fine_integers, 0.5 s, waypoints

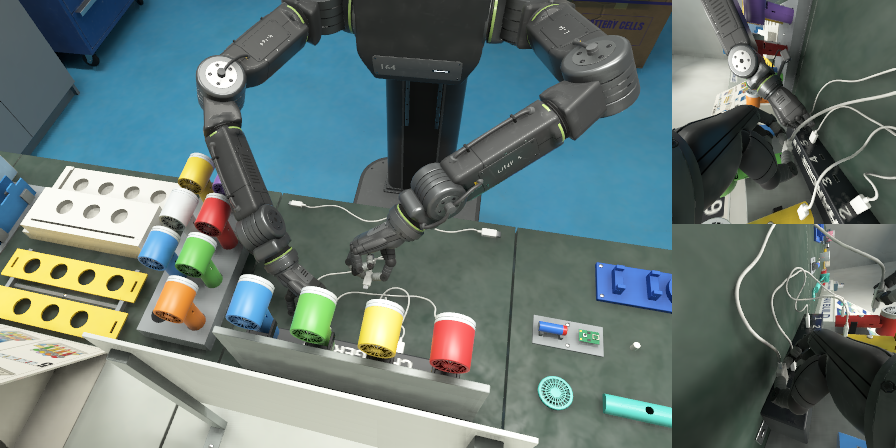R 691 -116 823, 64 -1 -77, 1 100 -1, 6, tips 14 26 90, 15 51 92, 6 38 53, -8 36 47, -19 36 43. L 641 -5 936, 64 -1 -76, 0 100 -1, 3, tips 14 -28 90, 18 -48 92, 5 -38 52, -9 -36 47, -19 -35 43. Base. Camera 1002 109 1701, -51 -21 -83, -24 97 -10
69136,-11607,82281,74,24419,-135,618,1396,2569,9028,1504,5092,9183,568,3803,5274,-831,3648,4700,-1874,3572,4273,64055,-525,93589,36,24408,-85,269,1445,-2752,9006,1771,-4804,9186,521,-3759,5248,-855,-3603,4710,-1887,-3494,4290,0,0,0

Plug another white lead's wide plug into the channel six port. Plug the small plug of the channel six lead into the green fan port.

70008,-11799,82303,113,24291,328,0,1568,3797,8425,1678,3888,8478,570,3802,5283,-836,3651,4708,-1808,3546,4188,64032,-546,93585,38,24412,-85,0,1671,-3883,8479,1754,-3647,8427,519,-3757,5257,-887,-3659,4640,-1861,-3490,4299,-1,-2,0
